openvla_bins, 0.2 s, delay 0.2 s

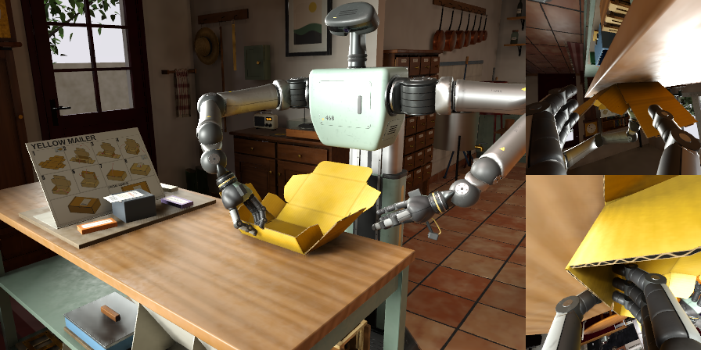R -20 156 1258, 53 84 -3, 72 -43 54, 0, tips 0 -11 144, 23 7 146, 0 5 146, -23 3 144. L 343 136 1242, -83 38 40, -41 7 -91, 104, tips 0 62 145, 23 -60 147, 0 -60 147, -23 -60 147. Base. Camera 510, -3 -97 -25

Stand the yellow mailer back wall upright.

130 125 130 120 123 134 0 128 128 128 128 128 128 128 128 128 128 128 128 106 127 126 129 132 129 211 128 128 128 128 128 128 128 128 128 128 128 128 128 128 128
